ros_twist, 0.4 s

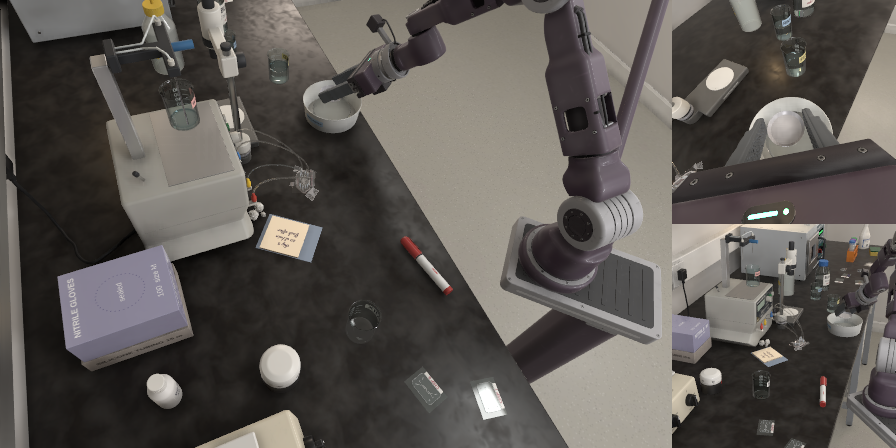R 635 -245 77, 72 -6 -69, -8 -100 0, 56. Camera 370 513 738, 15 -53 -83, -92 -38 8

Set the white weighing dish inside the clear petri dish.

twist: {linear: {x: -0.003, y: 0.006, z: -0.069}, angular: {x: 0.36, y: -0.03, z: 0.00}}
gripper: {position: 0.054}
